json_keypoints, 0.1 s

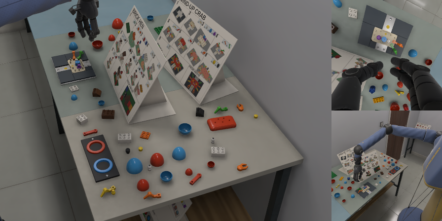R 844 125 938, -1 9 -100, 16 98 8, 18, tips 0 -21 176, 15 20 178, -15 20 178. Base. Camera -177 -1279 1999, 55 51 -66, 69 -73 1
{"arm": {"points": [845.5, 114.5, 1057.8, 840.9, 106.1, 936.7, 846.9, 143.5, 939.9], "thumb": [0.0, -20.7, 176.1], "index": [15.2, 19.6, 177.8], "middle": [-15.2, 20.0, 177.7]}, "base": [0.0, 0.0, 0.000]}

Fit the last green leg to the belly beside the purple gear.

{"arm": {"points": [849.9, 63.6, 1099.9, 849.2, 61.9, 978.4, 854.8, 99.4, 983.9], "thumb": [0.0, -20.8, 176.1], "index": [15.2, 20.1, 177.8], "middle": [-15.2, 20.1, 177.7]}, "base": [-0.1, 0.0, 0.000]}
